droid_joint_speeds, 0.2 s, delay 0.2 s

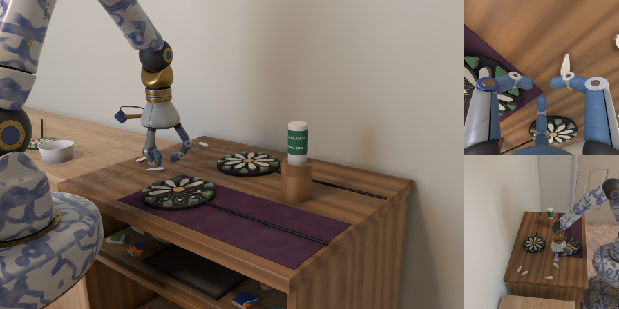R joints -3 21 5 118 -3 42 -8, 447 50 37, -2 0 -100, 96 30 -1, 31, tips 0 -23 133, 20 12 133, -20 12 133. Torso joints 489. Base. Camera -233 -760 391, 72 62 -31, 65 -76 -3

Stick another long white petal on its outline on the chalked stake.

[-0.08, 0.21, 0.01, -0.11, -0.04, -0.08, 0.05, 0.78, 0.000, 0.000, 0.000, 0.000, 0.000, 0.000, 0.000, 0.000, 0.000, 0.000, 0.000, 0.000, 0.00]
